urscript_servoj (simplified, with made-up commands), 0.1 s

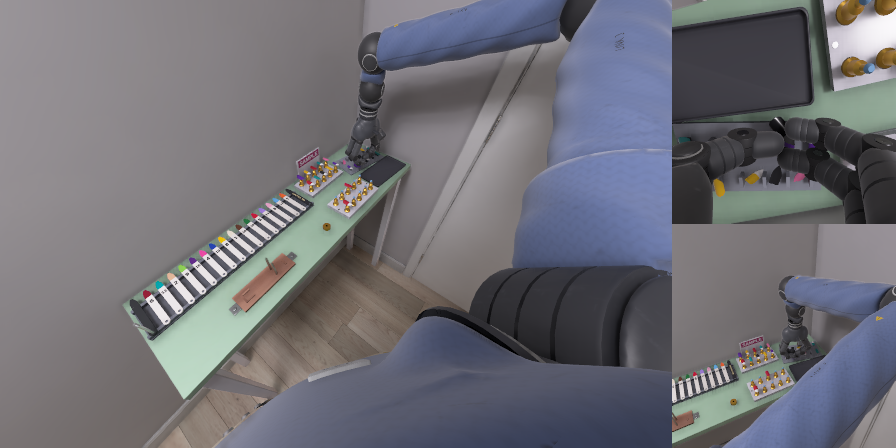R joints 120 52 -131 99 -69 14 34, 778 -452 48, 4 1 -100, -17 98 0, 0, tips 0 -12 159, 15 10 161, -15 5 159. Torso joints 601. Base. Camera 126 -39 572, 58 -27 -77, -42 -91 0
servoj([2.0975, 0.9038, -2.2817, 1.7346, -1.2054, 0.2393, 0.5948])
rq_move(255)
set_thumb([0.000, -0.012, 0.159])
set_index([0.015, 0.010, 0.161])
set_middle([-0.015, 0.005, 0.159])
set_torso([0.601])
set_base([0.000, 0.000, 0.0000])

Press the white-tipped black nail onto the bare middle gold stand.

servoj([2.0947, 0.9265, -2.2493, 1.7732, -1.2332, 0.2420, 0.3254])
rq_move(254)
set_thumb([0.000, -0.009, 0.157])
set_index([0.015, 0.006, 0.159])
set_middle([-0.015, 0.004, 0.159])
set_torso([0.599])
